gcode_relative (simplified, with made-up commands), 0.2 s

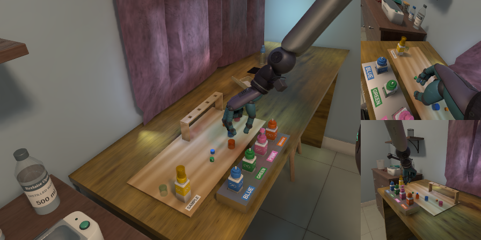R 458 -3 133, -5 11 -99, 83 56 2, 22, tips 15 28 125, 24 65 125, 6 65 125, -10 41 62, -21 39 57. Base. Camera 157 647 635, 54 -65 -54, -81 -59 -9

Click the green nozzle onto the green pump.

G91 G1 X31.9 Y20.7 Z-33.0 A-2.6 B-0.8 C-7.6 S21.8
M100 (ring) 0.0 -0.1 1.4
M100 (little) -0.4 -0.2 0.9
